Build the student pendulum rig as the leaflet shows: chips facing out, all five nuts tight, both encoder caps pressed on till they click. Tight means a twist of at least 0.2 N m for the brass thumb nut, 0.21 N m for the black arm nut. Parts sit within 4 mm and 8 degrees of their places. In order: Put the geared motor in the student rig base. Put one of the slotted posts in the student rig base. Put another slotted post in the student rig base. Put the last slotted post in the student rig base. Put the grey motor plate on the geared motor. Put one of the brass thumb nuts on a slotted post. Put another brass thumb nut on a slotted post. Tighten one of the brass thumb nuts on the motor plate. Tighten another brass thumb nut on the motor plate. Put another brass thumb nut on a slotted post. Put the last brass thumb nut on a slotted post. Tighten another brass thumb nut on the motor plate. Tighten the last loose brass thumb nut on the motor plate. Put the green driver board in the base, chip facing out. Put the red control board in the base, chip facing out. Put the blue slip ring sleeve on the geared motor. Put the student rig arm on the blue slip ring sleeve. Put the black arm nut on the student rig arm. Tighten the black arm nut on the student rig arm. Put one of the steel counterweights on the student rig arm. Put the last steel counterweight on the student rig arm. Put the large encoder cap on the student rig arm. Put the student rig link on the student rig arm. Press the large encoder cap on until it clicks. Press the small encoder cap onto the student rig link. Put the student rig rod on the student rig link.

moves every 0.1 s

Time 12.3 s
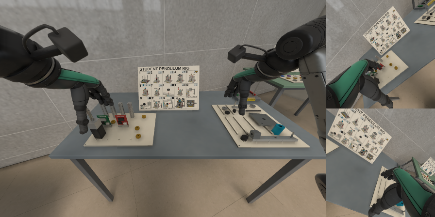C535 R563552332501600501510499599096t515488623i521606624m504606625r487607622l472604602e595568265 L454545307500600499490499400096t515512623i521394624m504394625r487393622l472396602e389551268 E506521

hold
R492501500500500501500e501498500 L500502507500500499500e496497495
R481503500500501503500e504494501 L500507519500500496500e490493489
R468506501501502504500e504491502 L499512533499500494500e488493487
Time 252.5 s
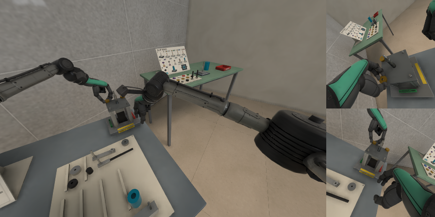C535 R472578344485598492453500588035t515522624i524572626m506571625r490540566l479539559e564545283 L420574375500600500441500419013t519467624i526437625m506440624r490457556l478459551e394533274 E506521

L507498496499503500500
hold
hold
R506499492501503498500t500498500i500501499m500502500 Lt498474489i496515495m500511495
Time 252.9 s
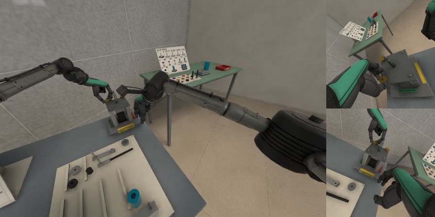C535 R473578344485598492453500588035t515522624i524572626m506571625r490540566l479539559e564545283 L420574375500600499440499420013t519467623i526436625m506440624r490457556l478459551e394533275 E506521

R511499485502506496500 Lt498491497i498505498m500504498
R517500478503508494500i500501500 L506499497t500501500i500499500m500499500
R520501474503509493500e518492498 L505497498i501499500m501499500
R521502472502510492500 L505488498t499501500i501499500m501498500
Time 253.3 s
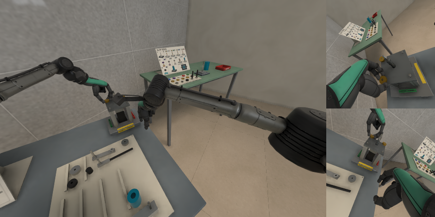C535 R479578335493600497464500593038t515520624i524573625m506573625r490540566l479539559e570543283 L420573375500600499440499420018t520469624i526435625m505438625r490457556l478459551e394532275 E506521

R520501473502510492500 L504477496
R517500476502509494500 L504468485499503499500t499503500i500496500m501497499
R513501481502507495500 L500472472499505499500t498510500i499491500m500490500r500502503l500500503
R506501490 L498481461499507498500t497510500i498493500r500501503l500501503e476496472
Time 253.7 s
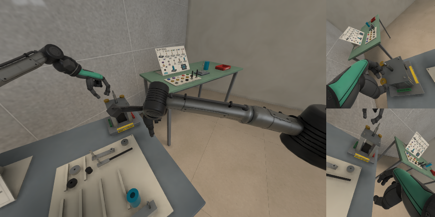C535 R486579327500600501476499597038t515520624i524573625m506573625r490540566l479539559e574541282 L421561368501600499435500424030t518475624i526428625m506431625r490458558l478459552e391530272 E506521

R501500497500501498500 L497490453498508497500r500502506l501502506e473499466
L498495450498509497500r500500504l501501503
L499495449498510497500t499501501m501499501r500500504l500500503
L500495448497510497500r500500502l500500502
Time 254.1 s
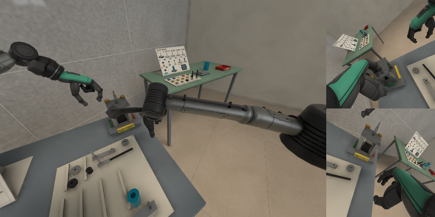C535 R486579327501600501476499597038t515520624i524573625m506573625r490540566l479539559e574540282 L421559347505600497426501433038t516480624i524426625m506427625r490458563l478460557e380531258 E506521

L500495448497509496500i499500500r500500502
L499496448497509496500
R500499499 L499496449497509497500r500501501l500500501
L499495450497509497500r500501501
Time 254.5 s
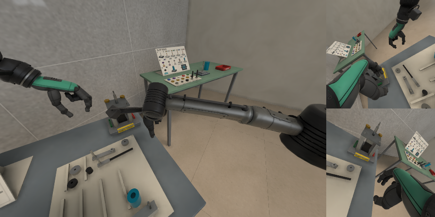C535 R486579326501600501476499597038t515520624i524573625m506573625r490540566l479539559e575540282 L421557325509599493418503443038t515480625i524426625m507427626r490459565l478460559e374534242 E506521

L499496453498509497500
L499497460498507498500r500500501
L500498470498505498500l501501501
L500498483498503499500
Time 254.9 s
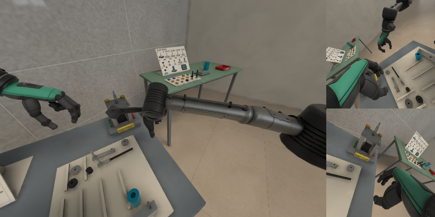C535 R486579326501600501476499597038t515520624i524573625m506573625r490540566l479539559e575540282 L421555310511599491413505451038t515480625i523426625m507427626r490459566l479461560e372535230 E506521

hold
hold
hold
B499502502
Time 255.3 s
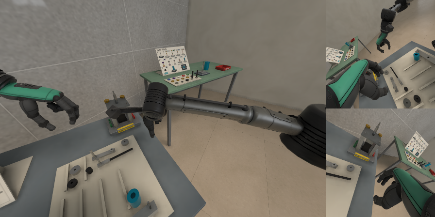C535 R486579326501600501476499597038t515520624i524573625m506573625r490540566l479539559e574540282 L421555309511599490413505451038t515480625i523426625m507427626r490459566l479461560e372535229 E506521

B495506509
B489513519
L497500498500500499500 B483520529
B479526538
